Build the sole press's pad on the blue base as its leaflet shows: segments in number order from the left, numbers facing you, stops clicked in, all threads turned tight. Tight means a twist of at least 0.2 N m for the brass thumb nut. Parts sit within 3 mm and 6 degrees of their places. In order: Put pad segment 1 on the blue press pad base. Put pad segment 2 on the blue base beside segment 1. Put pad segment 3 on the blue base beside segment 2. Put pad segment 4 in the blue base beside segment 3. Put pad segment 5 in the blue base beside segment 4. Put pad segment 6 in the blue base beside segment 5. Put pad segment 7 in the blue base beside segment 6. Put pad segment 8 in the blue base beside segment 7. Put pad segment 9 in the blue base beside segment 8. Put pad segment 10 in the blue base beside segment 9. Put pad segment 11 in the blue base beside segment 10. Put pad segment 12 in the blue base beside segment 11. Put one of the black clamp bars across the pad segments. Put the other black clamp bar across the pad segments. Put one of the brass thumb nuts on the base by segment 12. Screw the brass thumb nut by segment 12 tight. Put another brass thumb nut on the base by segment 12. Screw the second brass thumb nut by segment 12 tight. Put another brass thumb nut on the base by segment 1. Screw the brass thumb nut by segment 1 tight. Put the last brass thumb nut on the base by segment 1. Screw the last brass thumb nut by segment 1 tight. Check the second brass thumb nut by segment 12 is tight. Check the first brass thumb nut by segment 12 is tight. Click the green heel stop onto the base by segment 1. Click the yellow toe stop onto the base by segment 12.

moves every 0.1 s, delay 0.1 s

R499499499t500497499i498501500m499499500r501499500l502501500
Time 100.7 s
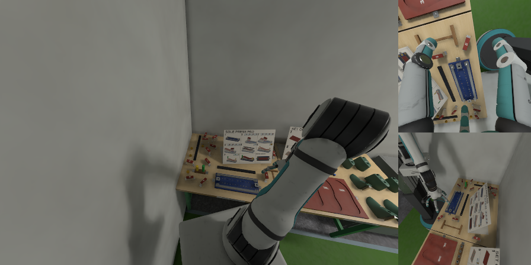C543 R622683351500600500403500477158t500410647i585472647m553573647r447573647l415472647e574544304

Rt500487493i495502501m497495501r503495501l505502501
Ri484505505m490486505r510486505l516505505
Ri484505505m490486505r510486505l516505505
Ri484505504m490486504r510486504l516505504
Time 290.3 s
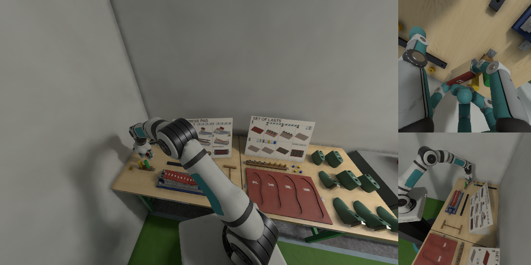C543 R415681389484598510443499418081t500392638i534490648m491487617r513482590l466489648e490569322

R559484488499517498500
R559486486499517498500
R559488483499518499500
R558490481500519499500
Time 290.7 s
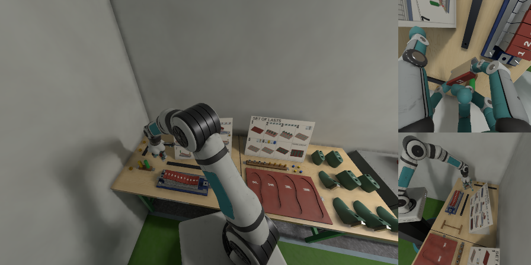C543 R441675384489599513424500435081t500392638i534490648m491487617r513482590l466489648e504553315

R557493478500519498500
R556496475500520499500
R555498473500521499500
R553501470501522499500
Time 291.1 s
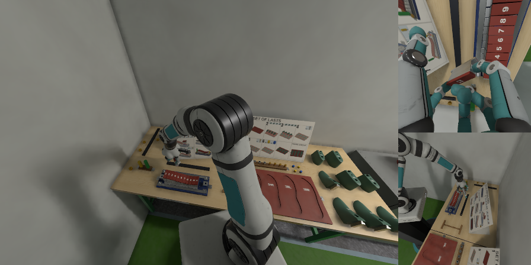C543 R466672374493599516408500460081t500392638i534490648m491487617r513482590l466489648e517542305

R551505468501523500500
R547507468501521500500
R541507471501518500500
R533506476501515500500
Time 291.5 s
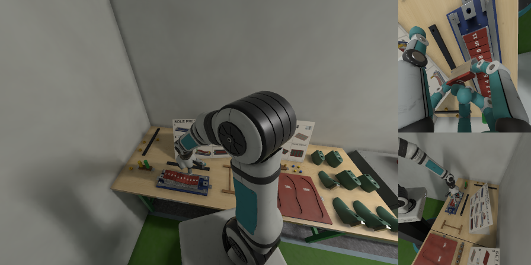C543 R488674361498598519400500492081t500392638i534490648m491487617r513482590l466489648e527536295

R524506483501511499500
R518505487501508499500
R516505489501507500500
R514507490500506500500
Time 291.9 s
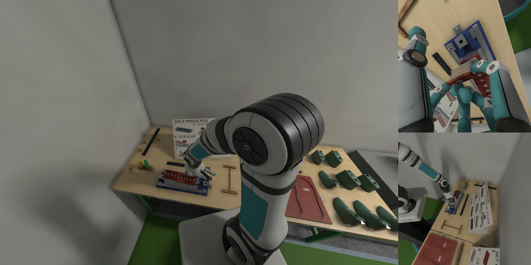C543 R499677353502598520401500511081t500392638i534490648m491487617r513482590l466489648e531534290

R510511492500504500500
R506514494500502499500
R502516497
R500516499500500500500
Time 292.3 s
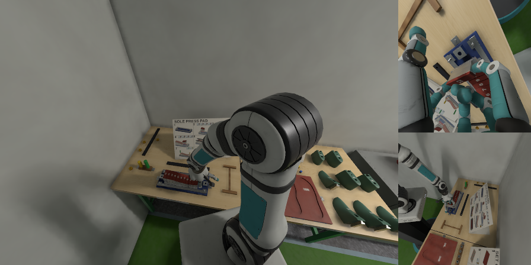C543 R503682350504598521402500517081t500392638i534490648m491487617r513482590l466489648e530534291

R500514500
R500509500
R501503499
hold
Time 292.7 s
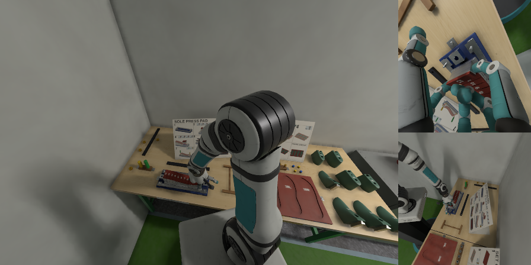C543 R503689349504598520402500517081t500392638i534490648m491487617r513482590l466489648e527537297

R501499499
hold
R501499500
hold
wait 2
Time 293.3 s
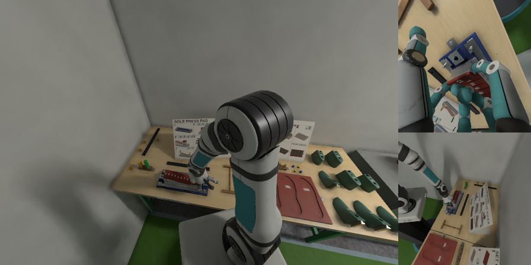C543 R503689349504598521402500517081t500392638i534490648m491487617r513482590l466489648e526537298

hold
hold
R500500500
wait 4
R500500500
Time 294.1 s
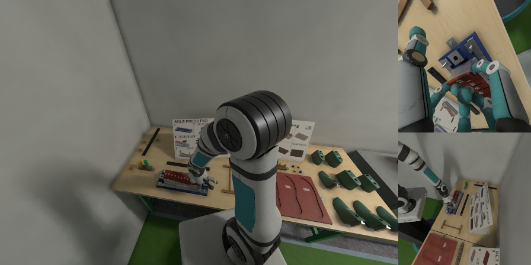C543 R503689350504598521402500517081t500392638i534490648m491487617r513482590l466489648e526537298

R499502501499499501500
R499504501
R499504501
R500503500
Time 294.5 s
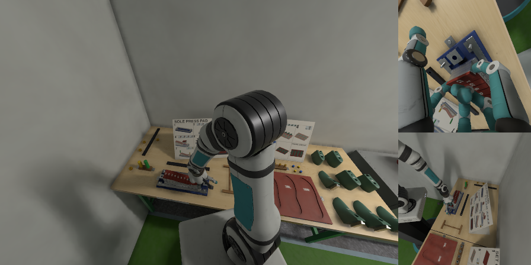C543 R502691350503598520401499516081t500392638i534490648m491487617r513482590l466489648e525538300

R501503499
R501504499
R501505499
R501505500
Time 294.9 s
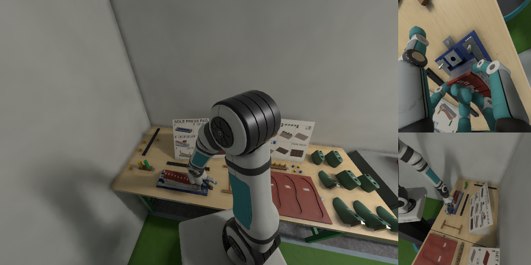C543 R502692350503598520401500516081t500392638i535490647m491487617r513482590l467489647e524538302

R501503500
hold
hold
Rt500507505i508498500l490497500
Rt500501500i509497500l491497500
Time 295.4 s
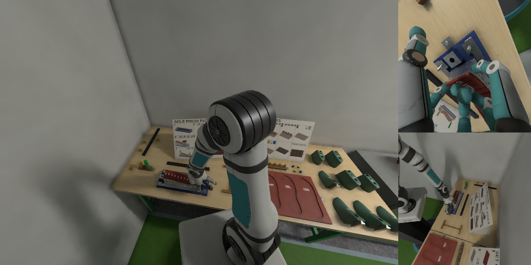C543 R502694350503598519401500516081t500393638i533490647m491487617r513482590l466489648e523539303

Ri509497500
Rt500497498i510497500l490497499
Rt500498499i505498500l496499499
Ri502499500l498499499
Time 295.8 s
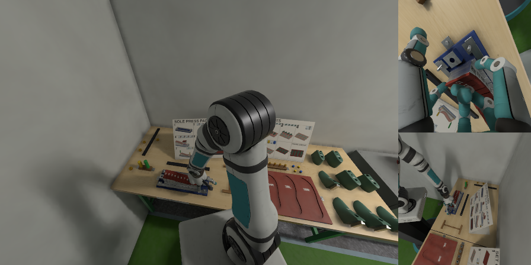C543 R502694350503598520401500516080t500393638i544486647m491487617r513482590l455486647e523539303

Rl501500500
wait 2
R501488500
R501474500
R502460498
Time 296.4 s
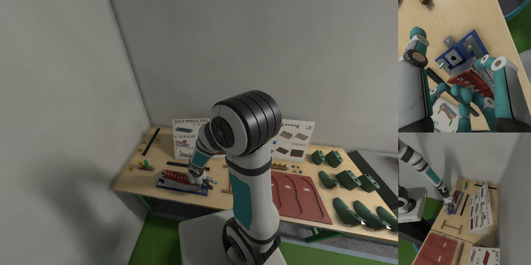C543 R502690350503598520401499516080t500393638i545486647m491487617r513482590l455485647e524538301

R503449496
R502444497499500500500
R501444500
R500450502
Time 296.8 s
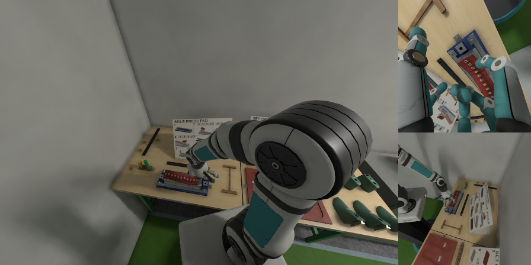C543 R502668349502598520401499516080t500393638i545486647m491487617r513482590l455485647e537532282

R500459502
R504473496
R510485489
R515493488
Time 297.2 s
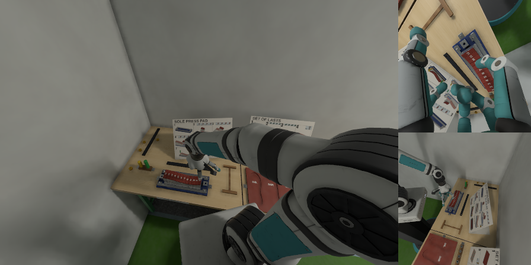C543 R503653348503598519401499516080t500393638i545486647m491487617r513482590l455485647e546532268

R517497492
R512499507
R506500520
R504505523
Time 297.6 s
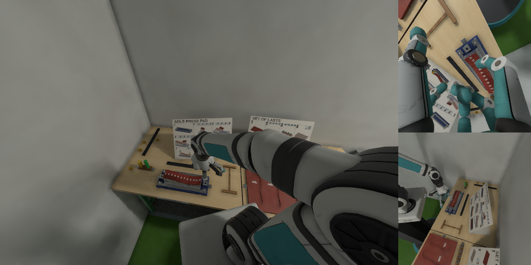C543 R508652348502598519401499516080t500393638i545486647m491487617r513482590l455485647e548532263

R504512518
R505526510
R506540503
R504551502
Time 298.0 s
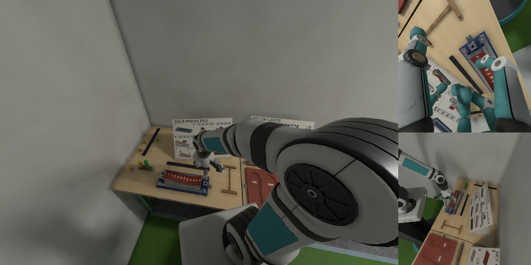C543 R510660355503598519401500516080t500393638i545486647m491487617r513482590l455485647e543532272

R502555503
R501551504
R500543502
R500532500
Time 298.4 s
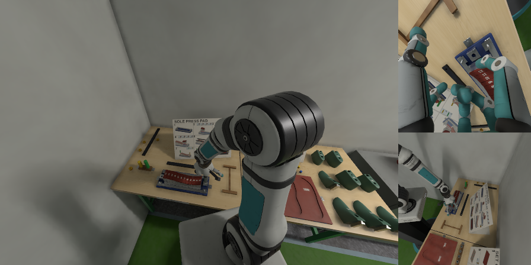C543 R511683356503598518401500516080t500393638i545486647m491487617r513482590l455485647e533535293

R501521499
R501509499
R501502499
hold
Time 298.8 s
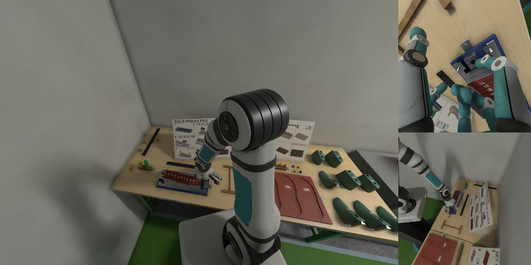C543 R510691356503598519401500517080t500393638i545486647m491487617r513482590l455485647e528538303

hold
Rt500504503i490503500l510503500
R501499500t500489491i491503501
Rt500482484i491503500l510503500
Ri492502500l508503500
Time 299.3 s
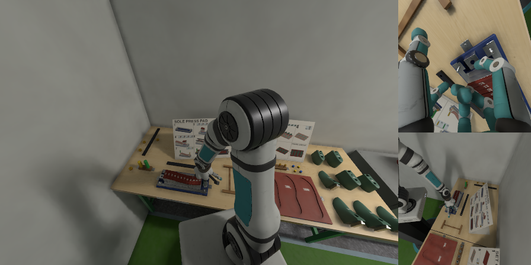C543 R510691356503598519401500516080t500393638i539488647m491487617r513482590l461487647e528538303

Rt500490491
hold
hold
Rt500501501
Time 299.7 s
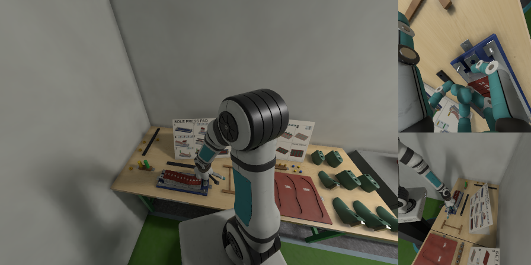C543 R510691356503598519401500516092t500375623i532490647m491487617r513482590l469490647e528538304

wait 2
R506494497499500500500
R511490496498500500500
R514493500497500499500t500499499
R514499508496500499500
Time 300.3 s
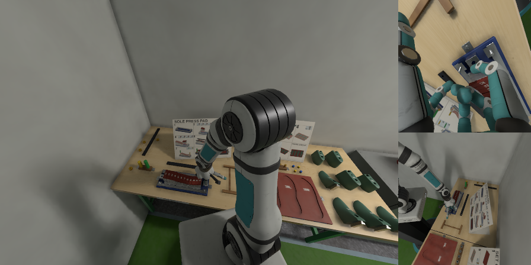C543 R513689355503598518401500516091t500376624i531490647m491487617r513482590l469490647e530537301

R508502524494501498500
R503502538491501497500t500501500
R499503543491500496500
R498504541492501497500t500501500
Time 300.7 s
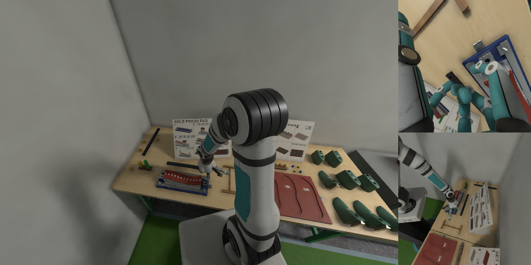C543 R516690365506599508402505517092t500376623i531490647m491487617r513482590l469490647e530541309

R498506530494501498500t500496496
R499508518497500499500t500495495
R500505507t500495495
R501501501t500496497
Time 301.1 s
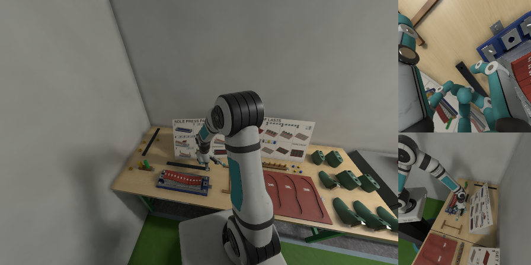C543 R515693378510600498402510517090t500379626i531490647m491487617r513482590l469490647e527548321

hold
hold
R501499500t500501501
Rt500501501
hold
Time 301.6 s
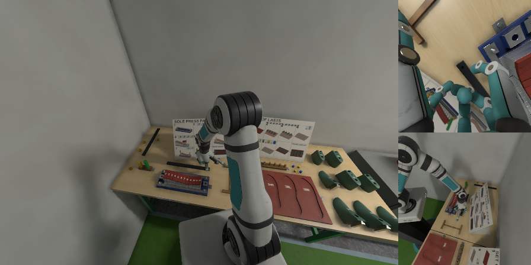C543 R515693379510600499402510517092t500376623i531490647m491487617r513482590l469490647e527548322

Rt500499499
R501501499
R502511499
R502521500
R502523500500501500500t500501501
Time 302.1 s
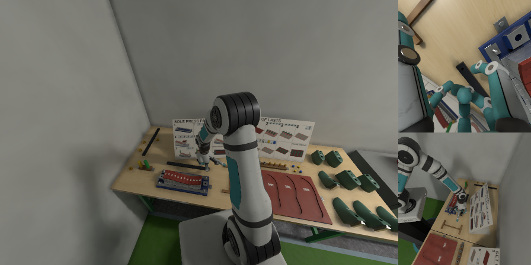C543 R515697379510600499402510517092t500375623i531490647m491487617r513482590l469490647e527549324

R501518499
R501509499500500500500
Rt500500499
Rt500499499
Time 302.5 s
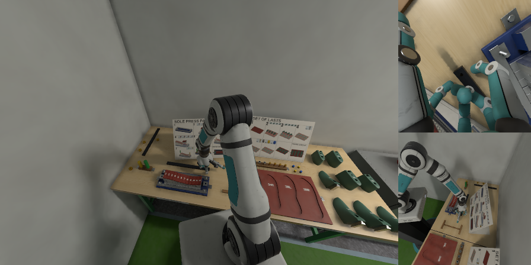C543 R515703379510600498402510518091t500376624i531490647m491487617r513482590l469490647e525554329

R501499499
Ri492503500l508503500
Ri493502501l507502501
Rt500501501i493502501l507502501
Ri493502501l507502501
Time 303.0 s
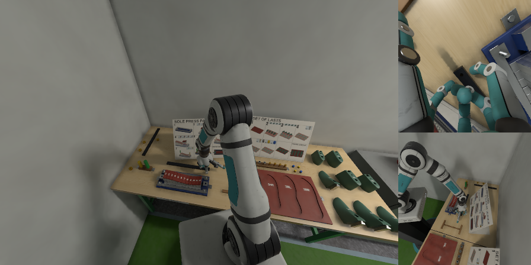C543 R515703379510600498402510518092t500375623i527491647m491487617r513482590l473492648e525554329

Ri493502500l507502500
Ri493502500l507502500
Rt500499499i493503500l507502499
Ri493503500l508503499
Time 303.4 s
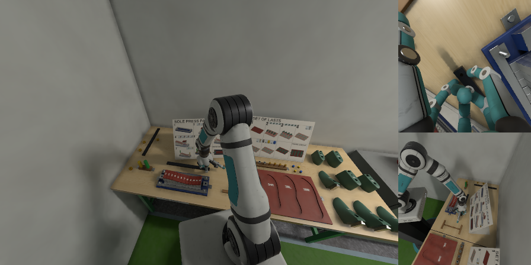C543 R515703379510600498402510518092t500376624i520493648m491487617r513482590l481494648e525554329

Rl509503498
Ri492503499l509503498
Rt500501501i491503497l511503496
Ri490503497
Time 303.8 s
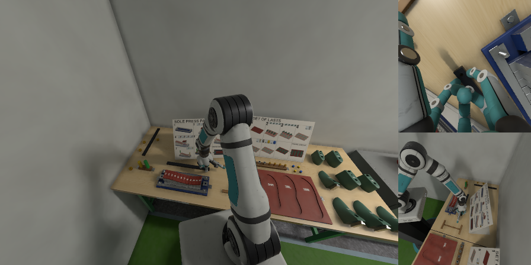C543 R515703379510600498402510518092t500375623i519495651m491487617r513482590l484495649e525554329

hold
R502501499i490502496
R509501499t500499499
R516501499500499500500
R523501498500498500500
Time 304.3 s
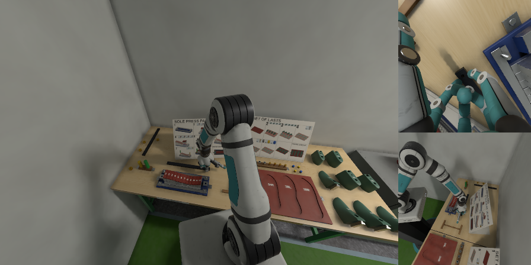C543 R517703379510600498402510517092t500376623i519498651m491487617r513482590l486499649e526554329

R528501498
R529501498500499500500
R528501498
R524503498500499499500t500501501
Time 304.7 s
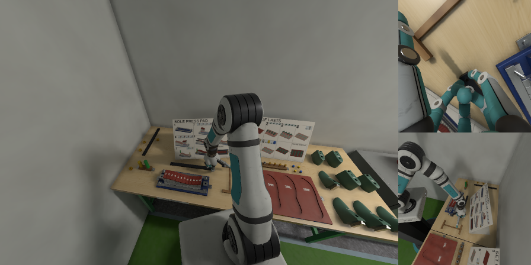C543 R528702379509600499402509515092t500375623i519499651m491487617r513482590l489501647e531552329

R518503498
R510503498499499500500l505496499
R505503498
Rt500499499
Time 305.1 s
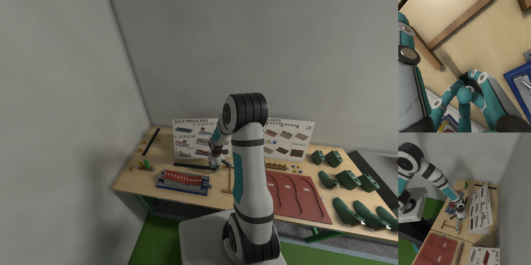C543 R533702379509600499401509514092t500376624i519499651m491487617r513482590l489501647e535552329

R503503498500500499500
hold
hold
Rt500501501i507498500l493498501
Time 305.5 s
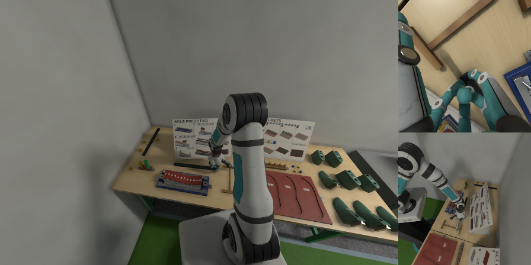C543 R534702379510599499401510514092t500375623i519500651m491487617r513482590l489502647e535552329

Ri506496500l494497501
Rl494496501
Ri506496500l494494501
Rt500499499i507498500l494494500
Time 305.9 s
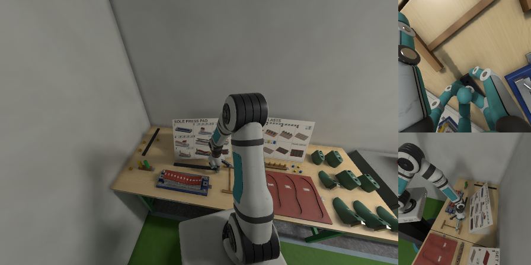C543 R534703378510599499401510514092t500376624i524496651m491487617r513482590l484499648e535552329

Ri506499501l494497500
Ri504498500l493497500
Rt500501500i503496499l493497499
Rt500501501i505495499l494497499
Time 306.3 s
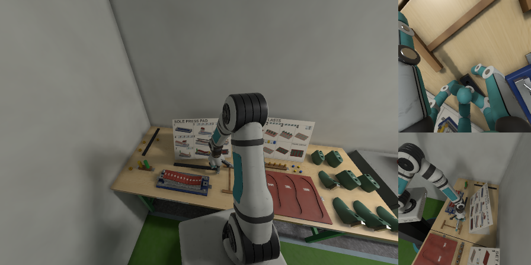C543 R534703378510599499401510514092t500375623i530494651m491487617r513482590l477495647e535552329

Ri504496499l493496500
Rt500497497i501498498
Rt500499499l496498500
R501497499i498500498
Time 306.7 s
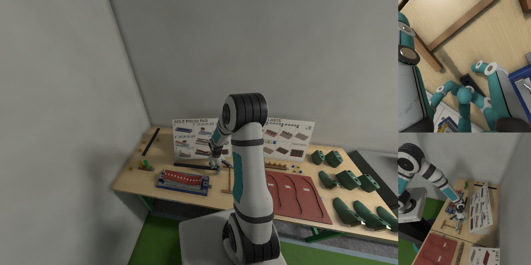C543 R534703378510599499401510514092t500376623i533490649m491487617r513482590l470491647e535552329

R501488499
R501479499i499500499
R500476499
R500480499
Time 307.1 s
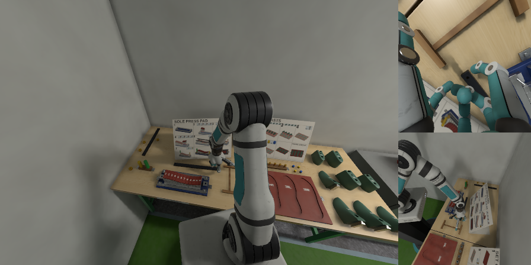C543 R534697378510599499401510514092t500376623i531490647m491487617r513482590l469490647e535550325

R501489499
hold
hold
hold
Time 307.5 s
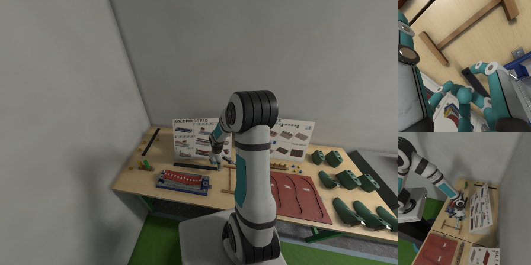C543 R534693378510599499401510514092t500376623i531490647m491487617r513482590l469490647e536547322

Ri501500500m499498497r500501504
Rt500504504i512496503m504506509r496505517l489496503
Rt500514513i534489505m521528529r479530551l463488504
Rt500527520i558481497m544561535r454563561l438480495
Rt500529519i561480487m554573520r443579545l432478482
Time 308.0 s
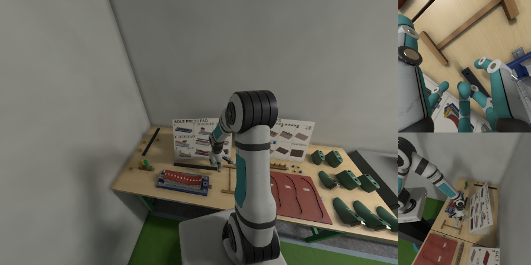C543 R534693378510599499401510514070t500384631i550484652m501502636r506492620l449484651e536547322

Ri552483477m541556505l451484479
Rm526536493r470540495
Ri516495488r485520493l490496491
Rl495498496
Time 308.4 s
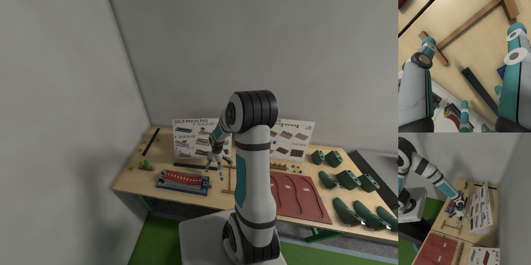C543 R534693378510599499401510514154t500408646i609465632m549568649r453565650l391465632e536547322

R501498500t500507501m501501499r498503498
R501490500t500511500m498497499r502497499
R500483499t500513500m495493500r505494500
R500482499t500511499m494492499r506492499
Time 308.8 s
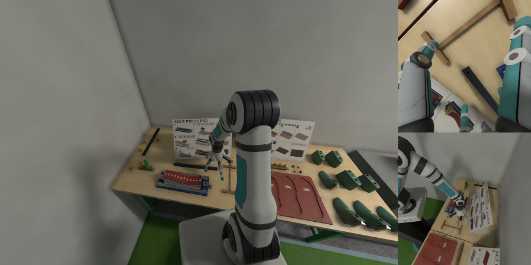C543 R534691378510599499401510514153t500417647i613463629m550570647r450569647l387463629e536546320

R501485499t500508500m494492500r506492500
R501491500t500505500m494491500r506491500
Rt500504500m494491500r506491500
Rt500504500m493491500r507491500
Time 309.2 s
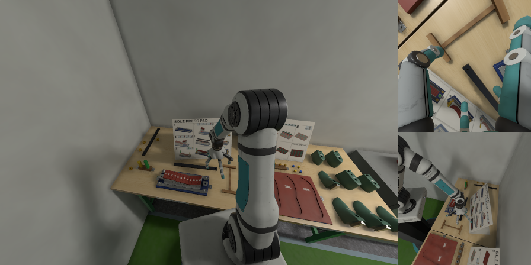C543 R534686378510599499402510514130t500427647i613463629m543559647r457559647l387463629e536543316

Rt500505500m493491500r507491500
Rt500507500m493491500r507491500
Rt500508500m493490500r507490500 B498499500
Rt500508500m493490500r507490500 B488497500
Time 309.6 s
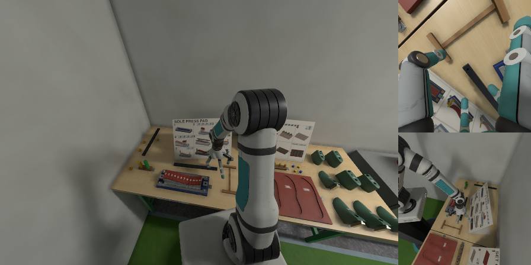C543 R534686378510599499401510514108t500434647i613463629m535549647r465548647l387463629e536543316

Rt500508500m493490500r507490500 B474495500
Rt500508500m493490499r507490498 B460492500
Rt500508500m493490495r507490494 B450490500
Rt500509499m493490490r507491490 B445488500
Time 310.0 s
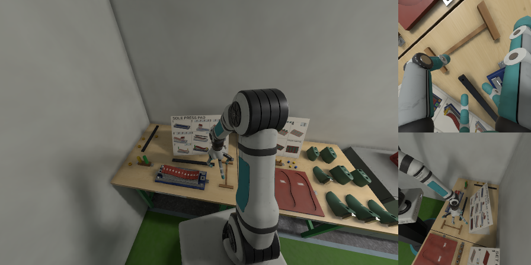C543 R534685377510599499402510514082t500444647i613463629m527537646r473536646l387463629e536543317

Rt500510500m494491488r506491489 B446488500
Rt500511496m494492490r506492491 B451490500
Rt500511493m498497495r503496495 B460492500
Rt500511489m498497498r502497498 B472494500
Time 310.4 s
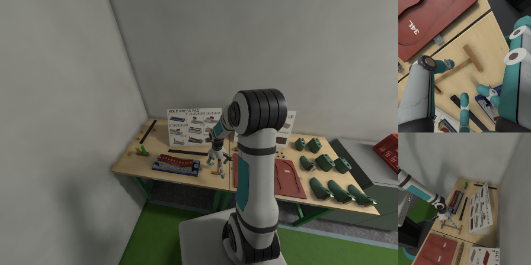C543 R534685379510599499401510514055t500457645i613463629m519526634r481525634l387463629e535544319

Rt500511489 B487497500
Rt500505495
Rt500502497
Rt500501499
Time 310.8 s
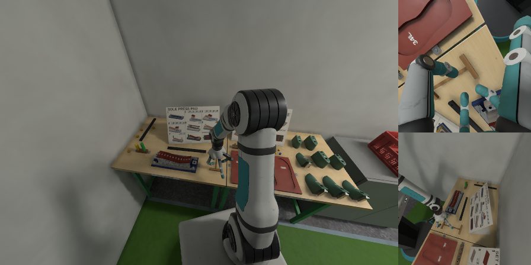C543 R534686379510599499401510514045t500468634i613463629m518524633r483524633l387463629e536544317

Rt500503499
Rt500502500i499500501m498498499r502498499l501501501
Rt500499501i499500500m499500500r501500500l500501500
Rt500499500l500501500
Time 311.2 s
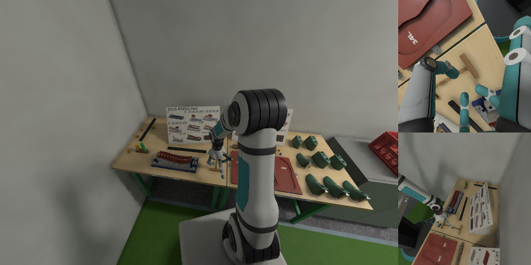C543 R534686378510599499401510514042t500470633i613463629m517523632r483523632l388464629e536543316

Rt500503497i499500501m498497498r502498498l502500502
Rt500500499i502499498m501500500r499501500l500499500
R500499500m501500500r499500500
R492499505500503500500t500501499i502500498m499499499r501498499l501500501
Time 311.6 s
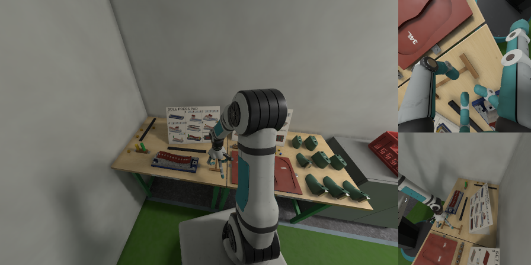C543 R534686378510599499401510514041t500470632i610464632m516522632r484523632l388463630e536544316

R481499512501508501500t500505498i498501502m497496498r503495498l504501504
R469500520502515501500t500507497i495502505m496495497r504494497l507502506
R458500527502523501500t500500502i501500499m502502502r498503502l501501501
R453500530503529502500t500497502i504499496l496499496
